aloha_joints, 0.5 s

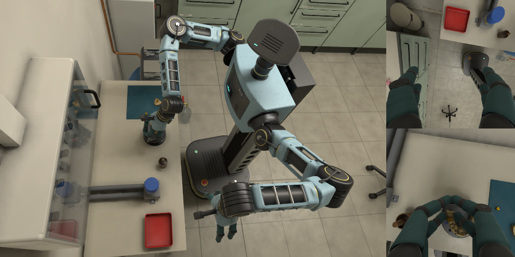R joints 109 11 -114 102 -104 67 5, 490 19 101, 45 0 -89, 2 -100 0, 0, tips 19 -5 130, 19 8 130, -19 13 131, -19 -15 131. L joints 21 124 -4 100 -55 102 -83, 342 456 338, 0 0 -100, 0 -100 0, 112, tips 19 66 131, 19 -66 131, -19 -66 131, -19 66 131. Torso joints 728. Base. Camera 536 536 1133, -21 -42 -88, -96 24 12
[0.360, 2.156, -0.067, 1.753, -0.959, 1.772, -1.453, 1.00, 0.019, 0.066, 0.131, 0.019, -0.066, 0.131, -0.019, -0.066, 0.131, -0.019, 0.066, 0.131, 1.895, 0.190, -1.988, 1.783, -1.819, 1.168, 0.086, 0.00, 0.019, -0.005, 0.130, 0.019, 0.008, 0.130, -0.019, 0.013, 0.131, -0.019, -0.015, 0.131, 0.728, 0.000, 0.000, 0.000]

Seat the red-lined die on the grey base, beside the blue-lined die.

[0.361, 2.156, -0.068, 1.753, -0.959, 1.772, -1.453, 1.00, 0.019, 0.066, 0.131, 0.019, -0.066, 0.131, -0.019, -0.066, 0.131, -0.019, 0.066, 0.131, 1.871, 0.182, -2.003, 1.767, -1.832, 1.157, 0.093, 0.00, 0.019, -0.003, 0.130, 0.019, 0.004, 0.130, -0.019, 0.008, 0.129, -0.019, -0.010, 0.129, 0.728, 0.000, 0.000, 0.000]
